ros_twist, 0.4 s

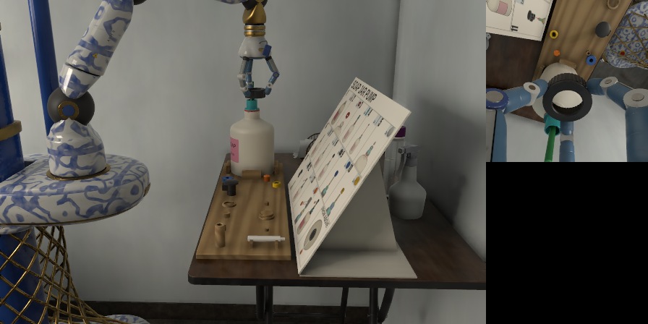R 521 188 291, 1 0 -100, -99 14 0, 52, tips 0 -33 146, 30 17 146, -30 17 146. Base. Camera 545 -1135 476, -5 96 -29, 100 4 -1

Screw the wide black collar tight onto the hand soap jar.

twist: {linear: {x: -0.023, y: 0.183, z: 0.135}, angular: {x: -0.01, y: 0.01, z: 0.72}}
gripper: {position: 0.037}
thumb: {thumb_x: 0.000, thumb_y: 0.000, thumb_z: 0.000}
index: {index_x: 0.000, index_y: 0.000, index_z: 0.000}
middle: {middle_x: 0.000, middle_y: 0.000, middle_z: 0.000}
cmd_vel: {linear: {x: 0.000, y: 0.000}, angular: {z: 0.000}}
